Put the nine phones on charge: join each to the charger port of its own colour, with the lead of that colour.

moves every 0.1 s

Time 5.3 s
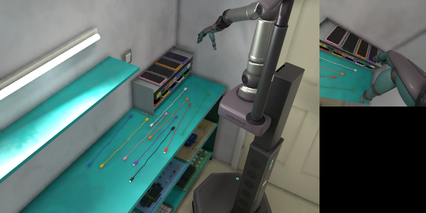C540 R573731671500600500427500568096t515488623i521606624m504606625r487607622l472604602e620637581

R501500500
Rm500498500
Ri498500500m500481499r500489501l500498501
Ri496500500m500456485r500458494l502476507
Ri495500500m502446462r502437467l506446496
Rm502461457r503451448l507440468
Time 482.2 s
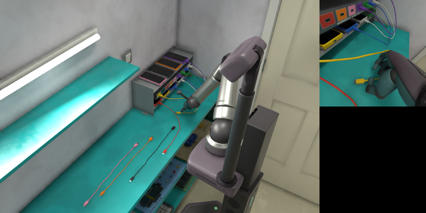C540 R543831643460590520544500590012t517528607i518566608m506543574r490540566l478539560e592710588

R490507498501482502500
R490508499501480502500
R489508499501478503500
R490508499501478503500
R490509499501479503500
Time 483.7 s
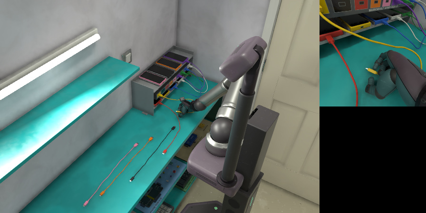C540 R535841642451587500500500600011t518528606i518566608m506543574r490540566l478539560e610727591

hold
Ri500495500
Ri500495500
hold
Rt499502500i500495500
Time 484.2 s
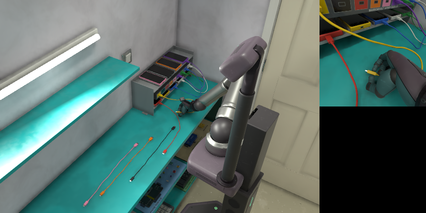C540 R535841642451587500500500600003t518533606i518559608m506543574r490540566l478539560e610727591

Rt499503500i500495500
Rt499503500
Rt499501500i500500501
Rt500504498i501496498m500500499r500500499l501500499
Rt500509495i502490495m500500497r500500497l501500497
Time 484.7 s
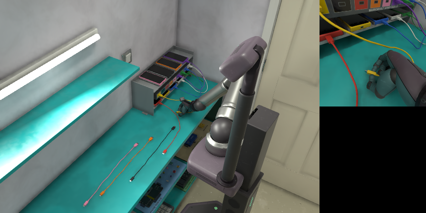C540 R535841642451587500500500600000t518535606i519556608m506543574r490540566l479539560e610727591

Rt501513493i503487492
R500500498i502487492m500500497r500500497l501500497
R500497498m500500497r500500497l501500497
R500491498m500500497r500500497
R500479499t501510495i501489494m500500497r500500497l500500498
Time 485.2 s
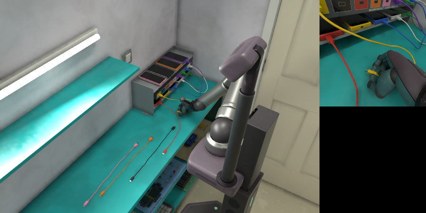C540 R535841642451587500500500600000t518537605i520554607m506543569r490540561l479539555e610727590

R500471499t500506497i500493496m500500497r500500497l500500498
R500474498t501504498i500494497m500500497l500500498
Rm500500497r500501498l500501498
hold
R500498499t500505498m500501498r499501499l500501499
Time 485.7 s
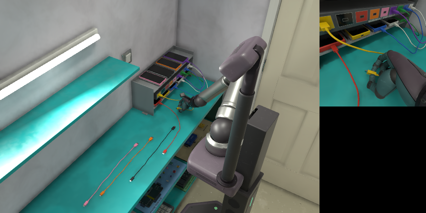C540 R535833642451587500501500600000t518536605i520554608m506543564r491541558l479540552e608719588

hold
Rm500501499r500501499l500501499
R500500501500504499500
R498501504500510499500
R496503507500516498500r499501499l500501500
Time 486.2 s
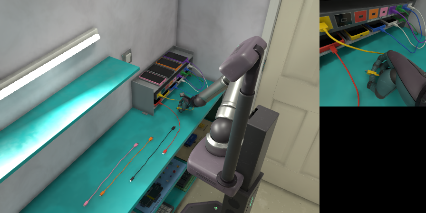C540 R535833643451587501504501600000t518536605i520554608m506545563r490542557l478541551e606718588

R494503509500519497500
R495503509500521497500e456492508
R495503509500521497500t501506497r500501500
R496505509500520497500t500506498
R496507509500518497500
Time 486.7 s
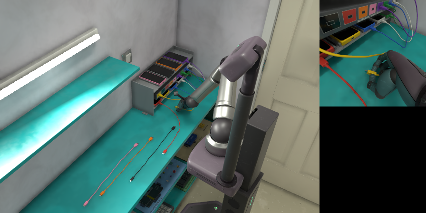C540 R533835647456589514531500595000t518536605i520554608m506545563r490543556l478542551e590715592

R496510508500515498500
R497513506500512499500
R498513504
R500509502500504500500
R500504500
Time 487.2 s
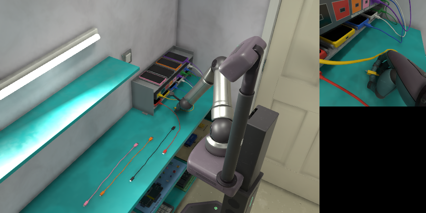C540 R532840650460590520545500589000t517536606i520555608m506545563r490543556l478542551e582719594

hold
hold
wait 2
R500500499t501505498m500500501
Rt501501499i500500498m500499505r500499504l501498503
R500500500t500497501i499506499m500501507r500497506l501498506
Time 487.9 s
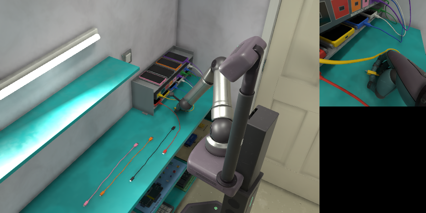C540 R532840650460590520546500589000t518536606i519555608m506544565r490542557l478541552e581719595

Rt500495502i499508500m500501507r500499505l501498507
Rt500495501i499507500m500500506r500500502
Rt500497500i499503500m500499504r500500502l500499503
Rm500499503r500500502
Rr500500502
Rr500500502
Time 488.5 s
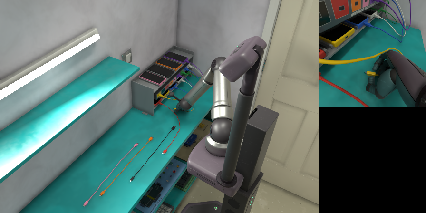C540 R532840650460590520546500589008t518531607i518563607m506544574r490541565l478539559e581719595

hold
hold
R500497500500495500500
R500495502500491500500t500501500
R501495504500491500500t500503499i500498499m500500499
R502496506t500501500i500500501m499500500
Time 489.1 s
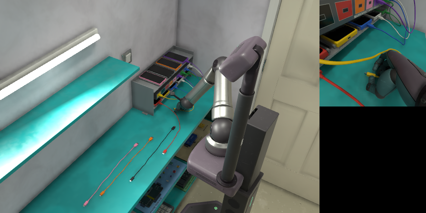C540 R532839651459590517539500592006t518532606i518562607m506544574r490541565l478539559e583719594

R502497507t500502499i500498499m500500499
R502497507t500505498i501495498m500500497r500500497l501501498
R503497508t500507497i501493497
R503498507m500500497r500500497l501501497
R503499507t500496502i499503502m500500502r500500502l500500502
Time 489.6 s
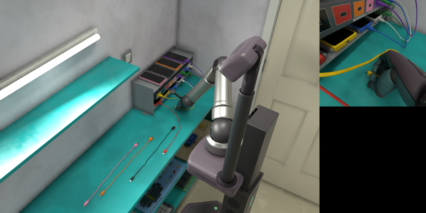C540 R533839654459590517538500593000t518539604i519556605m506543570r490541562l479540557e584718594

R502501506m500500502r500500502l500500502
R502502504m500500502r500500502
R501502502m500500502r500500502l500500501
hold
hold
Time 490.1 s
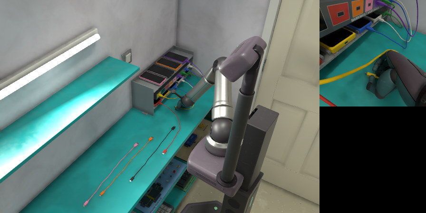C540 R533839656459590517538500593004t518533606i518561608m506543574r490541566l479539560e584719594

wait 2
R500498498
R500496498
R499493497
R499492497
hold
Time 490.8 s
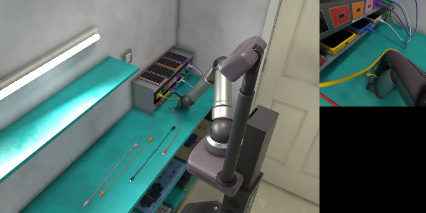C540 R533838656459590517538500593004t518533606i518561608m506543574r490541566l479539560e584718594

R500496498
hold
hold
hold
hold
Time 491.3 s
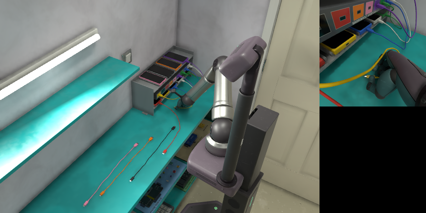C540 R533837655459590517538500593004t518533606i518561608m506543574r490541566l479539560e583717593

hold
hold
hold
hold
hold
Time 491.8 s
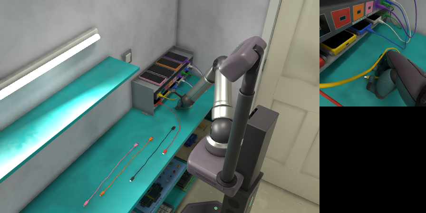C540 R533837655459590517538500593004t518533606i518561608m506543574r490541566l479539560e583717593

hold
R501499502496496501500
R502499506493492502500
R502500508490489503500
R501501507489488503500
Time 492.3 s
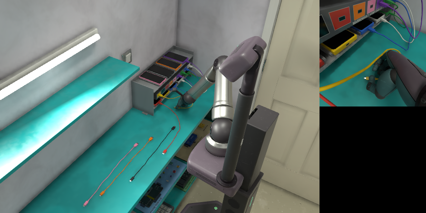C540 R533838656457590509532506595004t518533606i518561608m506543574r490541566l479539560e584716593

R500502503492491503500
R500502499
R500502495
R500502494
R500503493
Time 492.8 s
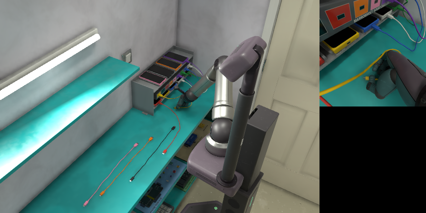C540 R533838656454589499524514596004t518533606i518561608m506543574r490541566l479539560e585717593

R500504494
R500504494t499499501
R500504495t498498502
Rt498497503
R500503497t497496503
